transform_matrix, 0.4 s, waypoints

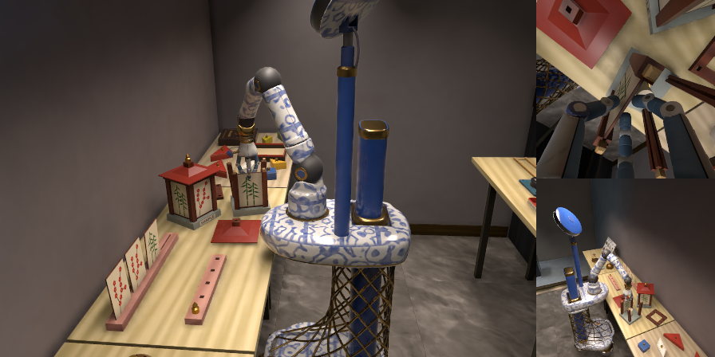R 328 -306 189, 0 1 -100, 24 -97 -1, 21, tips 0 -18 147, 16 9 147, -16 9 146. Base. Camera 6 1474 920, 12 -91 -39, -99 -12 -3
matrix: 0.970 0.244 0.004 0.328 0.244 -0.970 0.008 -0.306 0.006 -0.007 -1.000 0.189; gripper: 0.021; thumb: 0.000 -0.018 0.147; index: 0.016 0.009 0.147; middle: -0.016 0.009 0.146
base: 0.000 0.000 0.000

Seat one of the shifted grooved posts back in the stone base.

matrix: 0.967 0.254 0.019 0.319 0.253 -0.967 0.017 -0.329 0.023 -0.011 -1.000 0.247; gripper: 0.033; thumb: 0.000 -0.026 0.147; index: 0.024 0.013 0.147; middle: -0.023 0.013 0.146
